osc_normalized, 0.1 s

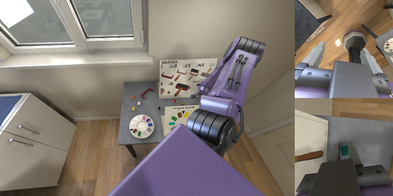R 171 -716 23, -16 -37 -91, -92 39 0, 25. L 468 310 437, 0 0 -100, 0 -100 0, 94. Base. Head -42 54. Camera 105 -49 736, 44 -39 -81, -67 -74 0

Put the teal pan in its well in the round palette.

[0.000, 0.000, 0.000, 0.000, 0.000, 0.000, 0.70, 0.000, 0.000, 0.000, 0.000, 0.000, 0.000, -1.00, 0.000, 0.000, 0.000, 0.000, 0.000]
